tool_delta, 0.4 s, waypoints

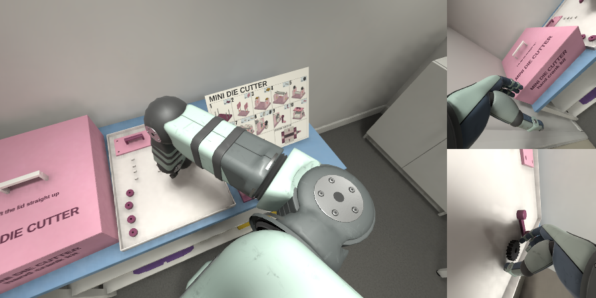R -96 723 464, 47 86 20, -38 0 92, 33, tips 13 8 104, 12 71 105, 5 36 62, -9 34 55. L -526 494 -121, -1 100 4, 42 4 -91, 73, tips 13 3 105, 17 -82 106, 4 -82 105, -11 -82 102. Base. Head -45 56. Camera 740, 0 83 56, 100 0 0

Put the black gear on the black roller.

R501500501500500500492t500506500i500495500m500500500r500500500 L500500500500500500501t500500500i500501500m500500500r500500500 B500500500
